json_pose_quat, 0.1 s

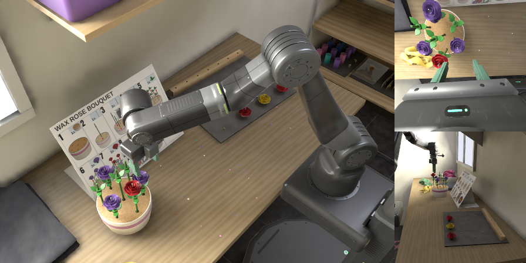R 436 451 1092, 0 0 -100, 4 -100 0, 60. Base. Camera -121 824 1988, 45 -47 -76, -72 -69 0
{"arm": {"position": [0.436, 0.451, 1.092], "rotation": [0.001, -1.000, -0.022, -0.001], "gripper": 0.060}, "base": [0.000, 0.000, 0.000]}

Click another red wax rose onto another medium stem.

{"arm": {"position": [0.442, 0.397, 1.078], "rotation": [0.001, -1.000, -0.018, -0.001]}}
